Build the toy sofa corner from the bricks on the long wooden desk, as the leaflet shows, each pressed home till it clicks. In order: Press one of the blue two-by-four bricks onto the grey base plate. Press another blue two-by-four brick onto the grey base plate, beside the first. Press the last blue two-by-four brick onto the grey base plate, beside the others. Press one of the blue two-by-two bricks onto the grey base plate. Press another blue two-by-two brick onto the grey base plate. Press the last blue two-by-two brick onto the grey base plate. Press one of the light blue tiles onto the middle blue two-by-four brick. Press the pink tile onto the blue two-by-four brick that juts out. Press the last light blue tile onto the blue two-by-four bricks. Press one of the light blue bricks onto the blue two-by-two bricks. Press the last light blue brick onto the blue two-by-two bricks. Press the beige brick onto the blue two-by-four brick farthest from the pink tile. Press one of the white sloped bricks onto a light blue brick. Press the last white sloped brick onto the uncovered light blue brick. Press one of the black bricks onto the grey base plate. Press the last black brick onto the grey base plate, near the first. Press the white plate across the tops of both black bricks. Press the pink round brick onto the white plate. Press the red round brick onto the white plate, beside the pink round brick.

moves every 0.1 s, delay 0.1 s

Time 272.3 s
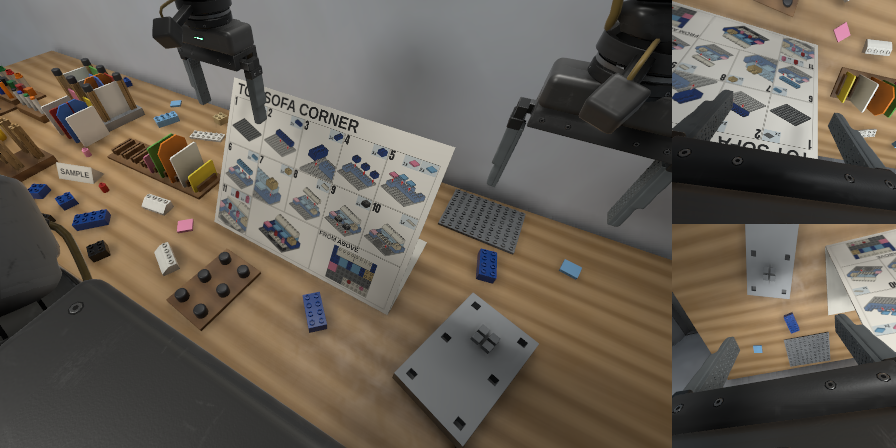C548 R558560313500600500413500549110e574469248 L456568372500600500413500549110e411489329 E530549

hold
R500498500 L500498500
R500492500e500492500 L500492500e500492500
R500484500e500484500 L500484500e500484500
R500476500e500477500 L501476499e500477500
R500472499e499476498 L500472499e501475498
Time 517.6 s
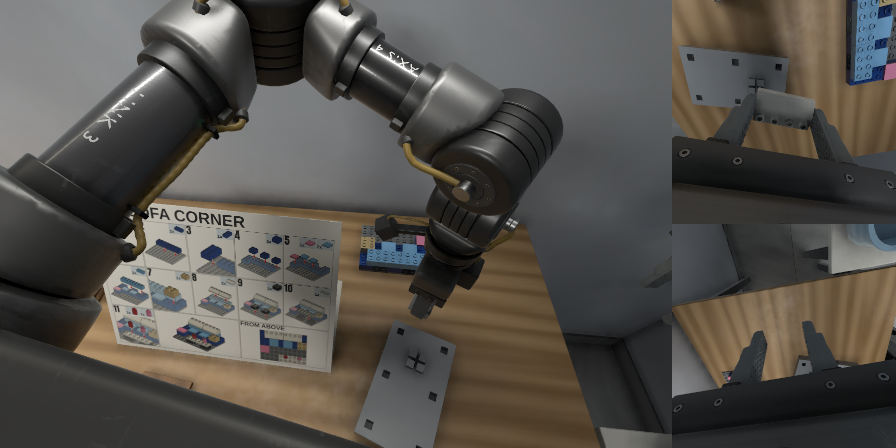C552 R611602297500600500497500400042e647515252 L536617306500600500552500585063e485525331 E515552

L502504509499507499500
L503508517499515499500
L504513529498525498500
L505517538498533497500
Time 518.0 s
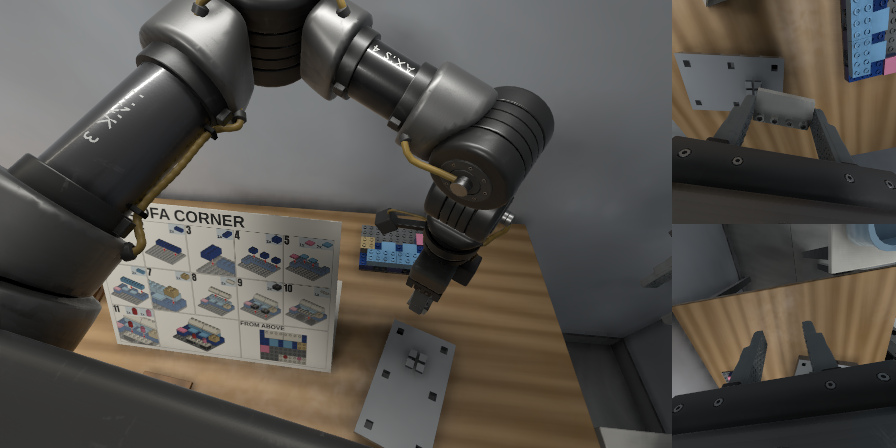C552 R611602297500600500497500400042e647515252 L536618309500600499560500580063e484526332 E515552

L506519543497537497500
L507521543497539497500
L507521542497538498500e506509499
L506523541497537499500e513510495
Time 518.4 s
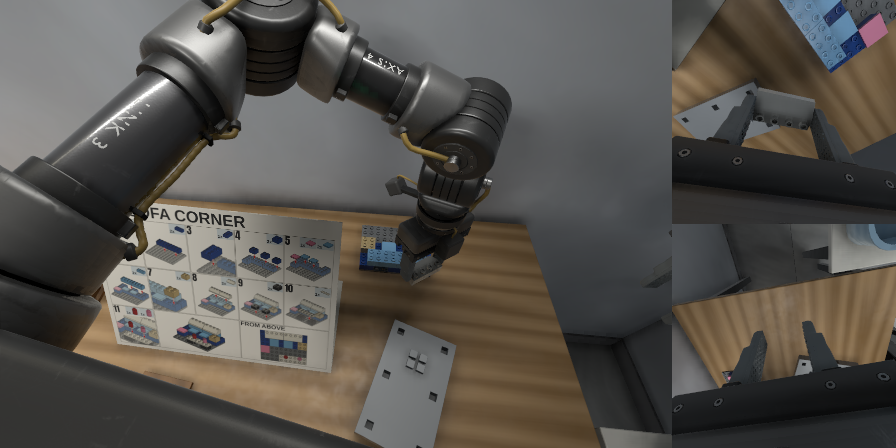C552 R611602297500600500497500400042e647515252 L539626325502600494590501543063e481530334 E515552

L505525538497534499500e518516493
L504528532497529499500e516526495
L503527521498519499500e512529497
L501523509500509500500e507526499
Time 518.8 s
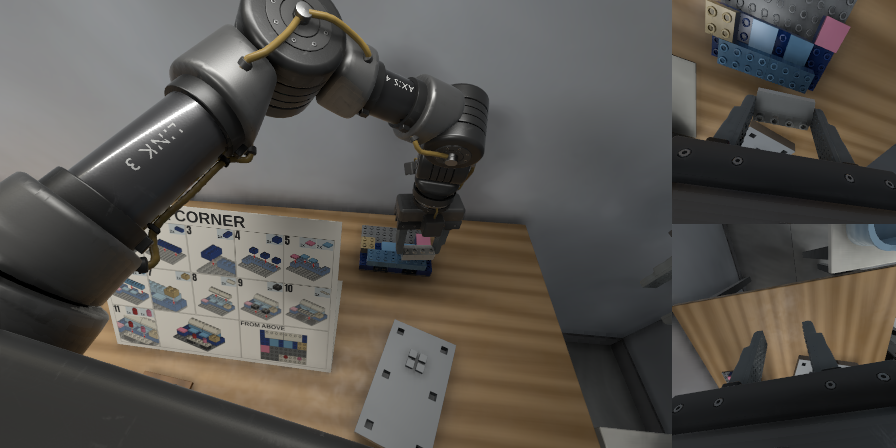C552 R611602297500600500497500400042e647515252 L541636340499599488600500498063e487537332 E515552

L500513502e502515501
hold
L500500499500500500500
hold
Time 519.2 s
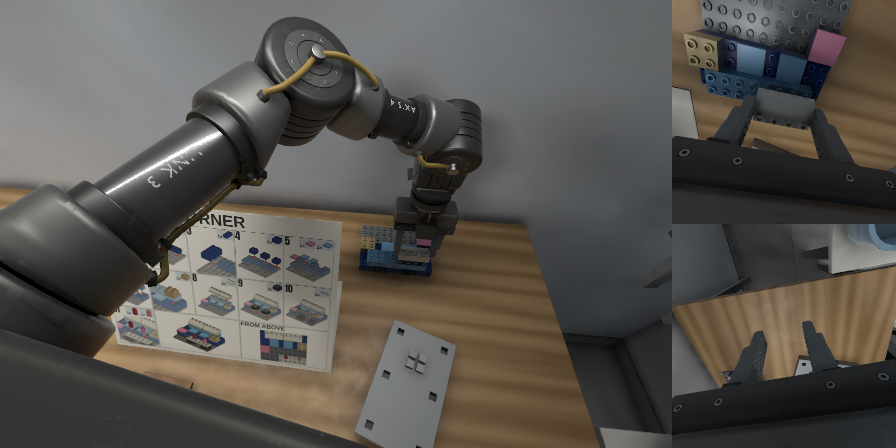C552 R611602297500600500497500400042e647515252 L541642343499599488599500490063e489544332 E515552

L500500500
L499502500
L500505500
L500507500
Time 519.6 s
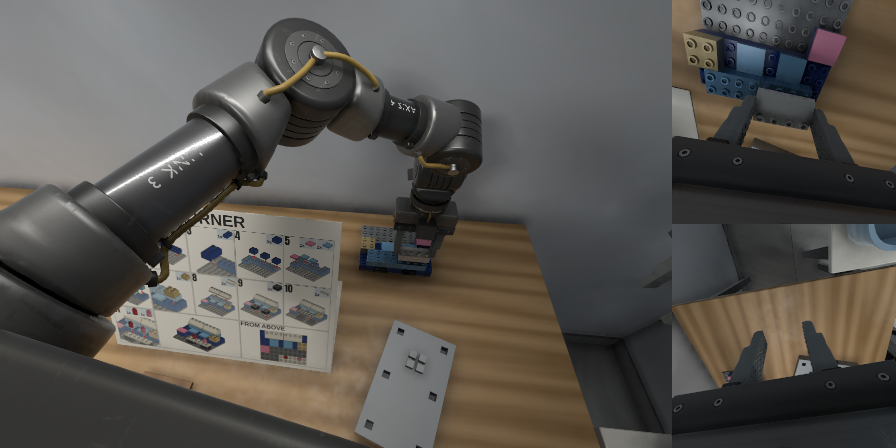C552 R611602297500600500497500400042e647515252 L541643343499599488599500490063e489544332 E515552

L500506500
L500504500
L500503500
L500504500
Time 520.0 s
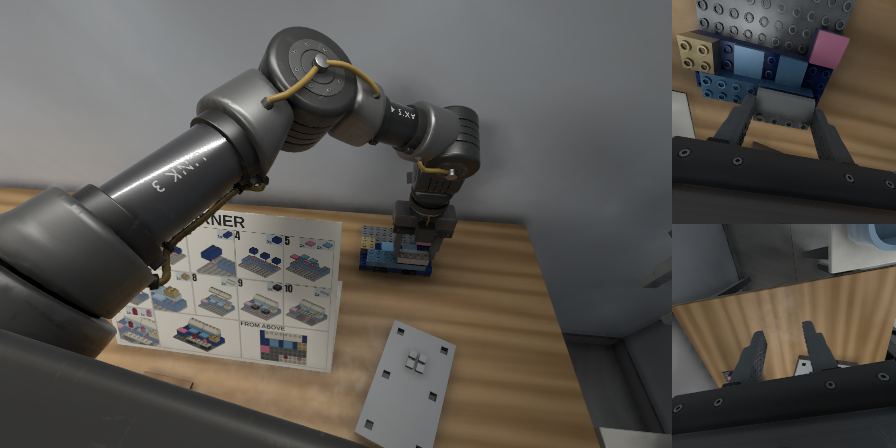C552 R611602297500600500497500400042e647515252 L541645343499599488599500490063e490546331 E515552

L500505500
L500506500
L499508500
L499510500
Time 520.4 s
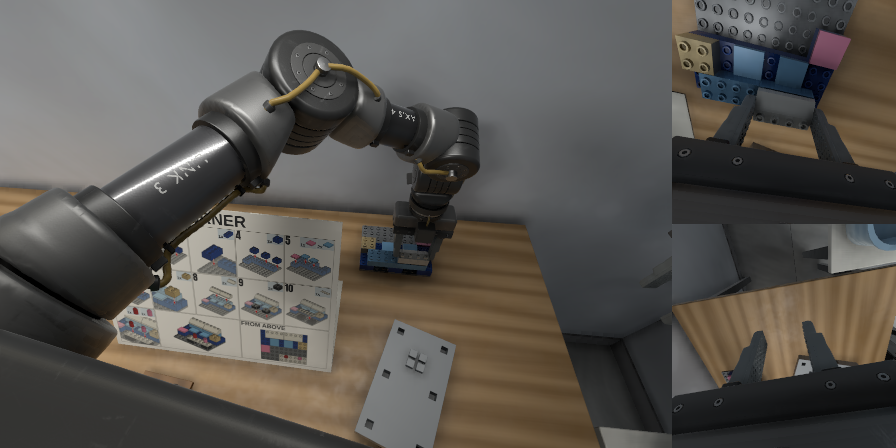C552 R611602297500600500497500400042e647515252 L541645343499599488599500490063e490547332 E515552

L499511500e499513501
L499512500e499514500
hold
hold
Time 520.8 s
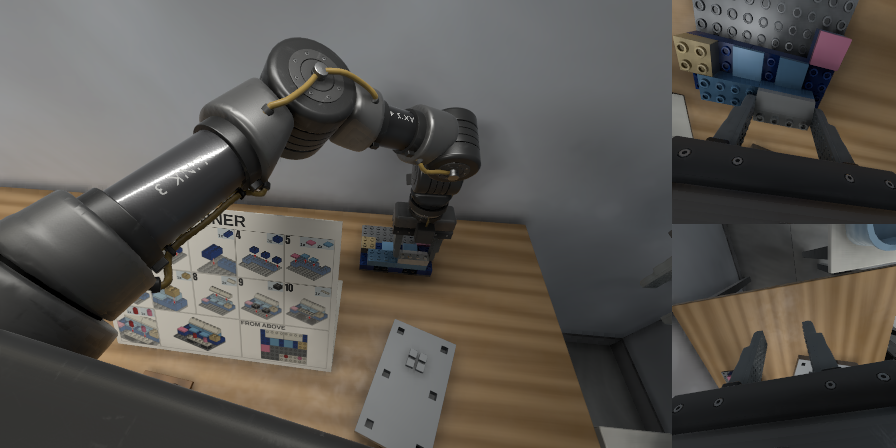C552 R611602297500600500497500400042e647515252 L541646343499599488599500490063e490549332 E515552

hold
L499505500
L499501500499501500511
L500500500
hold
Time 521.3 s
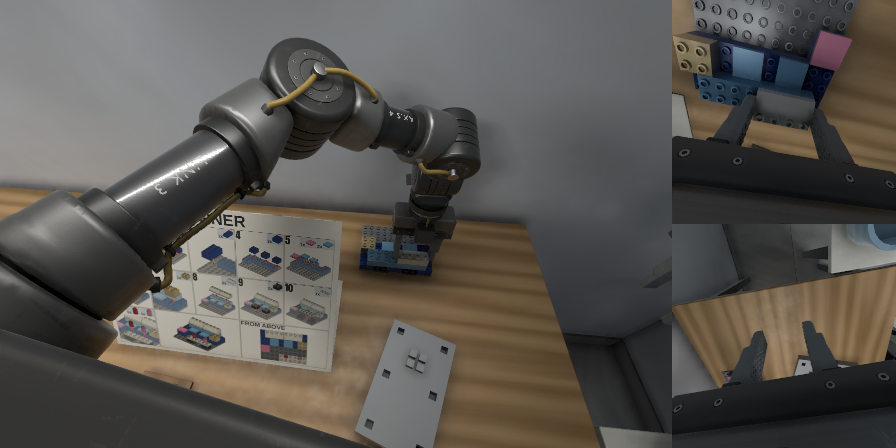C552 R611602297500600500497500400042e647515252 L541646343499599488599500489063e489549332 E515552

hold
hold
hold
L499500500
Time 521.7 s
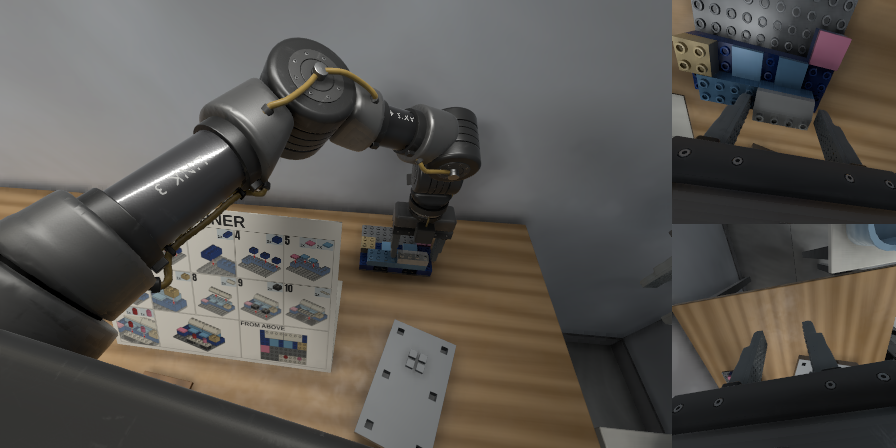C552 R611602297500600500497500400042e647515252 L541646343499599488599500489074e490549332 E515552

hold
hold
hold
R500499500 L500498500
R500495500e500495500 L500495500e501495500
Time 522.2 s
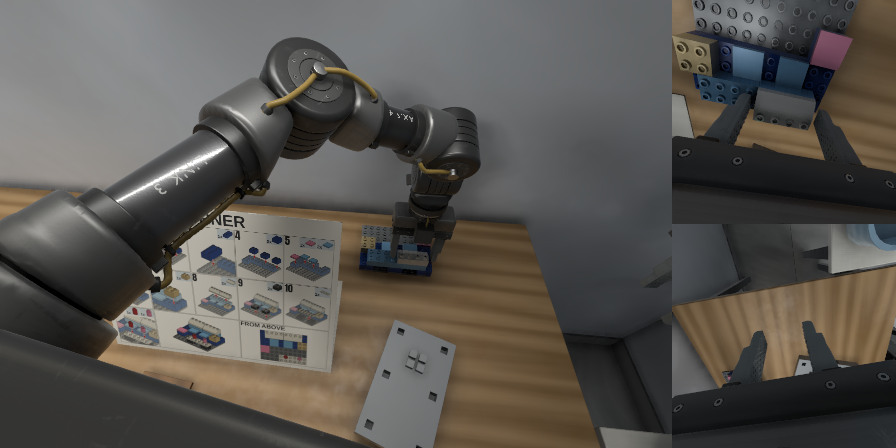C552 R611602297500600500497500400042e647515252 L541646343499599488599500489074e489549332 E515552

R500489500e500489500 L500490500e501490500
R499483500e500483500 L500484500e501484500
R499479499e500480500 L499479499e500480500
R500474499e500476499 L499474500e500475500
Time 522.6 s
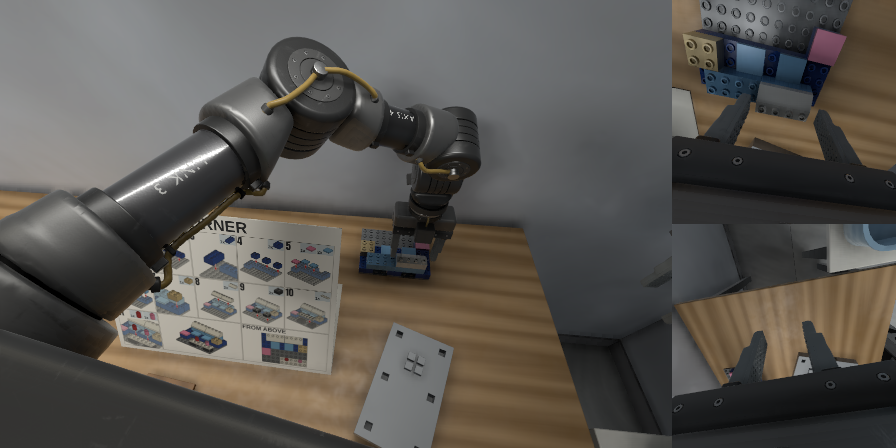C552 R611602297500600500497500400042e647516252 L541646343499599487599500489074e489550332 E515552

R500470500e500473498 L500470500e499472500
R500473500e499475499 L500472500e500474500
R499477500e500478500 L500476500e500477500
R500478500e500479500 L500478500e500478500
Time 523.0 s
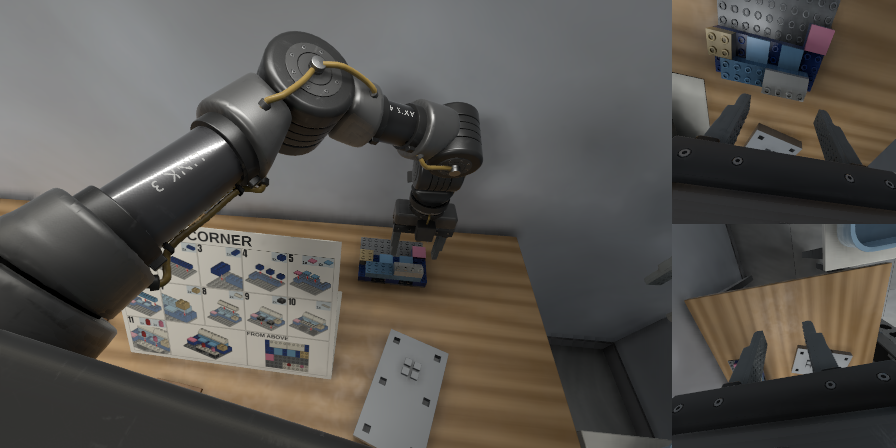C552 R611600297500600500497500400042e647515251 L541644343499599488599500489074e489548332 E515552

R500479500e500479500 L500480500e500479500
R500480500e500479500 L500481500e500480500
R499481500e500480501 L499480500e500481500
R500479500e500479500 L499478500e500479500
